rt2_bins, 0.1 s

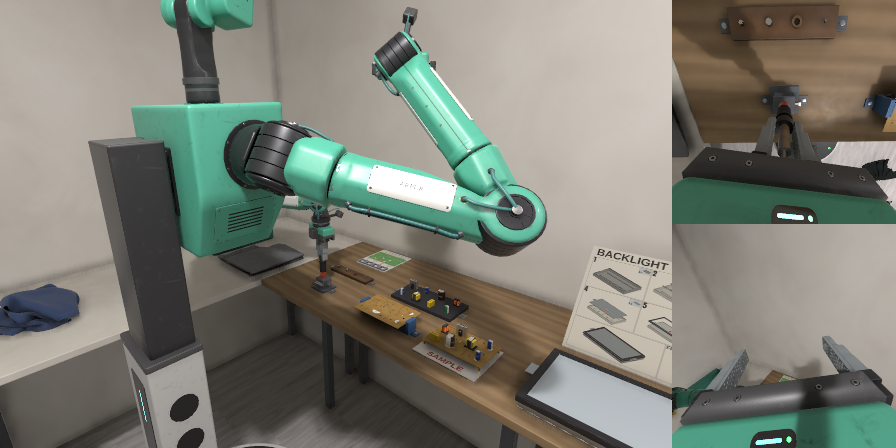R 476 -218 745, 83 55 -7, 55 -84 0, 110. L 527 184 134, 0 0 -100, -19 -98 0, 24. Base. Camera -336 -841 690, 64 70 -31, 73 -68 -3

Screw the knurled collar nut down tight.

0 128 128 128 128 128 128 0 128 128 128 128 128 86 254 128 128 128
